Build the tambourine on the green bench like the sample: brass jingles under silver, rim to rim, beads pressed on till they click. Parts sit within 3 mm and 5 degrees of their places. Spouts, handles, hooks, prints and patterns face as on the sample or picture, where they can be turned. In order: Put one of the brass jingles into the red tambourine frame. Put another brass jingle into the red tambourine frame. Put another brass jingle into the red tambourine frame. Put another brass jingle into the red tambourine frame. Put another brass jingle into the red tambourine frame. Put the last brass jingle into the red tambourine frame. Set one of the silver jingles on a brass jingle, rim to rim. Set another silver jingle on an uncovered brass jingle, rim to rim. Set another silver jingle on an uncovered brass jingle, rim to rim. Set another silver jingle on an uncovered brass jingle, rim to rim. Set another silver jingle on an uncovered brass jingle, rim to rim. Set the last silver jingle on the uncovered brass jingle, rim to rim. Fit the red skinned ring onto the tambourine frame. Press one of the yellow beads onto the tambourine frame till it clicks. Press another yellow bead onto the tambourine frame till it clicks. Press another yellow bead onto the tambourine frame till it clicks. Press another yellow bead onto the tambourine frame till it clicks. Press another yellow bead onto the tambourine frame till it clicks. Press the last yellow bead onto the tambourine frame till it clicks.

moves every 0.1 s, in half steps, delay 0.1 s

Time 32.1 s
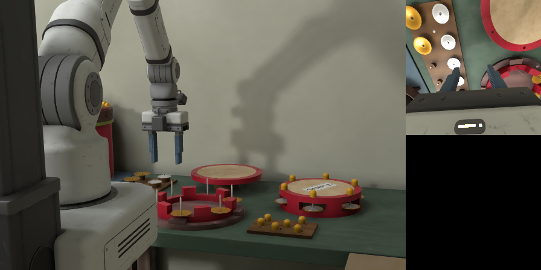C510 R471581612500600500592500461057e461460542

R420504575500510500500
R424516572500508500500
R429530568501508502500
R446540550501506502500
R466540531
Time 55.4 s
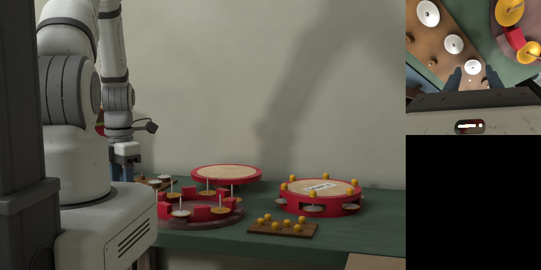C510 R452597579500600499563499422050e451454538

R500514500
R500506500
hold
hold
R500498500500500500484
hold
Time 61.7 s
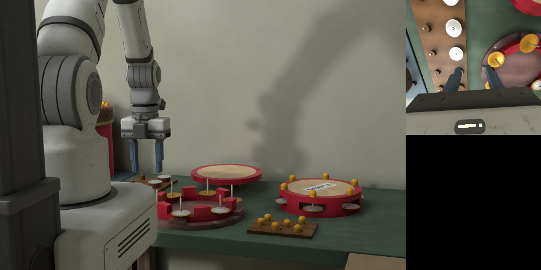C510 R461585591501600499598499478050e455452536

R470536526502496501500
R487522512
hold
hold
hold
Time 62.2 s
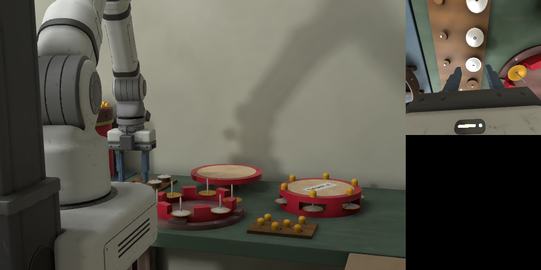C510 R457590595500600500598500480050e453456540

hold
hold
R499510498
R499522498
R499532498
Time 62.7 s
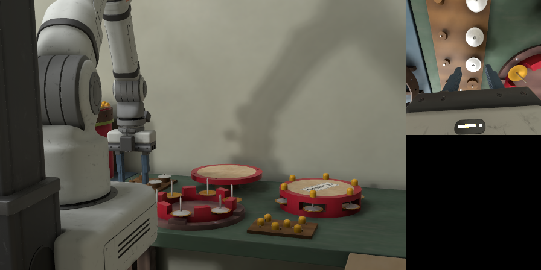C510 R457593594500600500598500480050e453458541

R500534500
R500526500
R500516500
hold
hold
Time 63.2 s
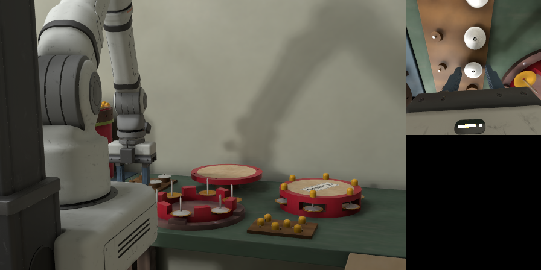C510 R457598594500600500598500480050e454461544

R500500500500500500484
hold
hold
hold
hold
hold
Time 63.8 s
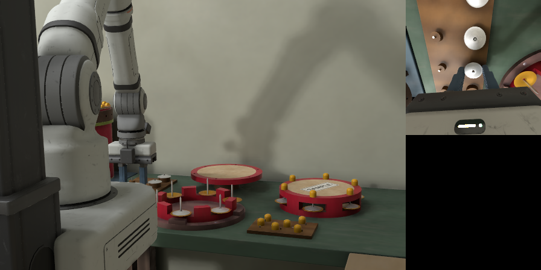C510 R457598595500600500598500480037e454461544

R501496498500500500496
R501482498
R501466498
R503442491
R510428478
R524438455
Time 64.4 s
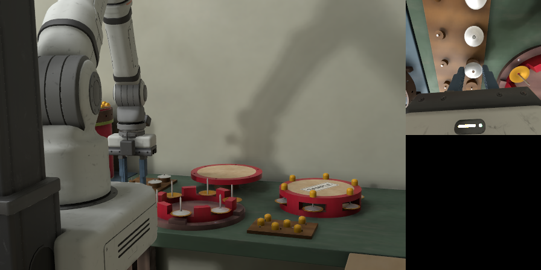C510 R458589593500600501598500480037e454453537

R534460435
R541480423
R543494416
R545502415
R542504420
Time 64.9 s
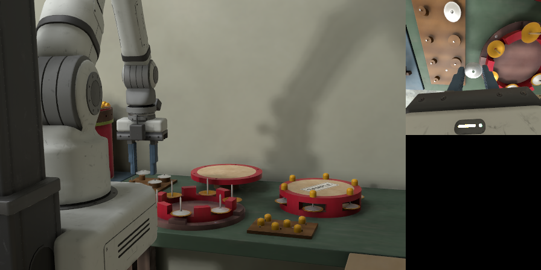C510 R469582572500600501598501480037e460443525

R533506436
R522510456
R512508478
hold
hold
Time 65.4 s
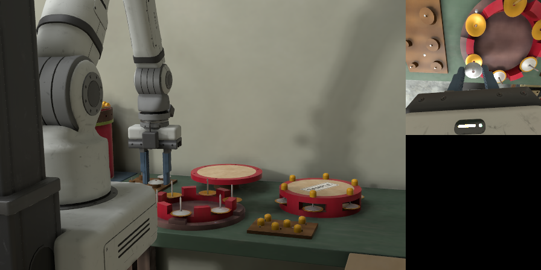C510 R475583562500600500598500480037e464441521

hold
R499506498
R499512496
R498518499
R498524501
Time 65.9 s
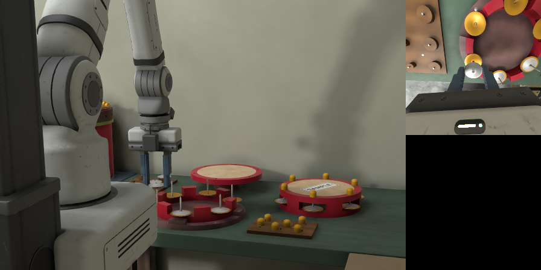C510 R474586561500600500598500480037e464443523

R500530500
R502532499
R500532500
R500528500
R500520500
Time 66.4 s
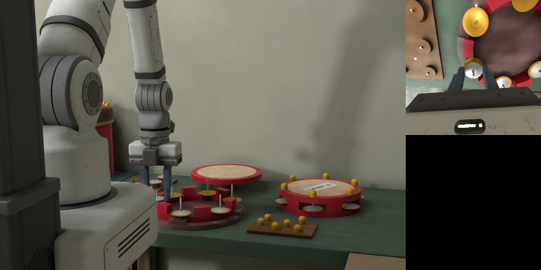C510 R474594561500600500598500480037e466448529

R500510500500500500510
R500504500
hold
hold
hold
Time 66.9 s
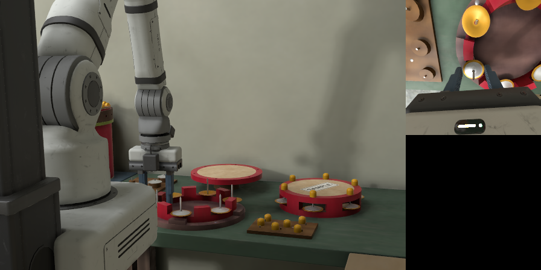C510 R474596561500600500598500480047e466449531

hold
R500480500
R500460500
R496442507
R492436523500500500503
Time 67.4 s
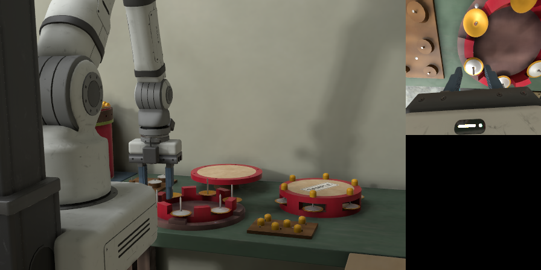C510 R474586563500600500598500480047e464444525

R487450554
R482472583
R476490599
R475498602
R477502601
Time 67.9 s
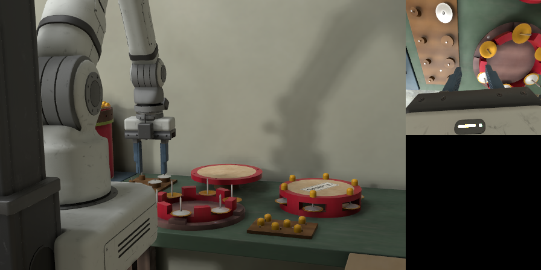C510 R468581586500600500598500480050e459447529

R477506601
R476520597
R477532589
R485540565
R491538540
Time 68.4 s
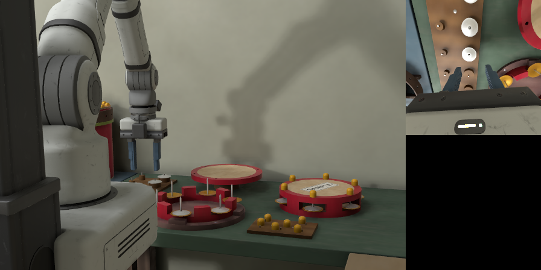C510 R463587607500600500598500480050e456461543

R497522518
hold
hold
R499500498
hold
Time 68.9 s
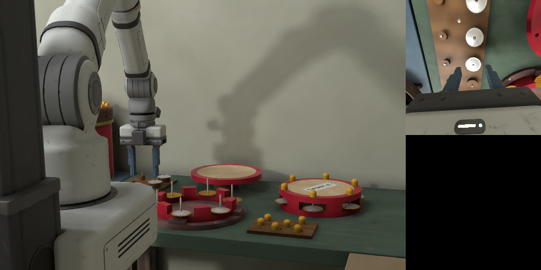C510 R463590610500600500598500480050e456464546

R499512498
R499524496
R499532498
R500534500
R500526500
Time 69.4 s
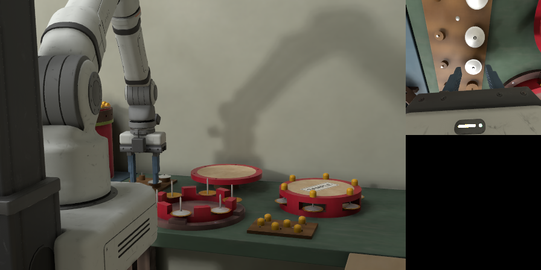C510 R462597609500600500598500480050e456468548

R499516498
hold
hold
R500500500500500500484
hold
hold
